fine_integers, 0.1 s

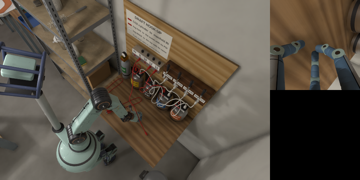R 415 -188 47, 53 -19 -83, 36 -83 42, 20, tips 0 -34 147, 8 5 147, -8 5 147. Base. Camera 4 -505 1444, 36 33 -87, 68 -74 0
41518,-18794,4730,26334,6856,6937,1955,0,-3393,14655,837,474,14661,-835,507,14664,0,0,0

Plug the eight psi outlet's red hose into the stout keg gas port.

38956,-19481,4698,26813,6220,6349,2004,0,-3391,14658,816,466,14649,-906,474,14706,26,1,0
